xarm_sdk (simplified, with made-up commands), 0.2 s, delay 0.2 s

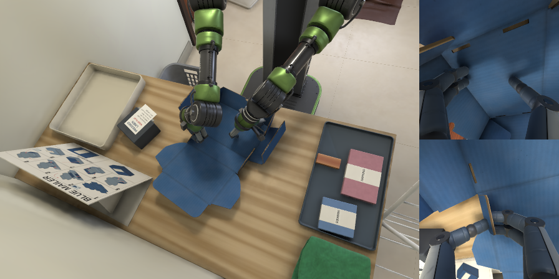R 603 -137 48, 13 -13 -98, 32 94 -9, 0, tips 0 -7 128, 12 6 131, -12 8 129. L 502 31 20, -12 -13 -98, 81 -58 -2, 69, tips 0 43 144, 12 -43 145, -12 -43 145. Base. Camera 856 230 884, -28 -33 -90, -43 88 -19
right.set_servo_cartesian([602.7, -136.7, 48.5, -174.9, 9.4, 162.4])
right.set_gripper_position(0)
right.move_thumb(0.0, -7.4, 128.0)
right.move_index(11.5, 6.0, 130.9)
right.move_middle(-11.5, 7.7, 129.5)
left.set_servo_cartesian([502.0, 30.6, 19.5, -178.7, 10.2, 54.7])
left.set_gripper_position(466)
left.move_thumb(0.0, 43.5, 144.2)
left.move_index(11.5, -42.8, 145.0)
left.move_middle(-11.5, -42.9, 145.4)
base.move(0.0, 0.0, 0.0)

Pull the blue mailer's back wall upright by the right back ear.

right.set_servo_cartesian([565.5, -126.8, 53.3, -186.3, 12.9, 148.4])
right.move_thumb(0.0, 6.6, 118.1)
right.move_index(11.5, -4.8, 123.0)
right.move_middle(-11.5, -3.9, 122.7)
left.set_servo_cartesian([498.6, 31.9, 6.5, -177.7, 10.5, 54.8])
left.set_gripper_position(364)
left.move_thumb(0.0, 43.4, 145.0)
left.move_index(11.5, -30.6, 145.3)
left.move_middle(-11.5, -42.6, 145.5)
base.move(-0.1, 0.1, 0.0)
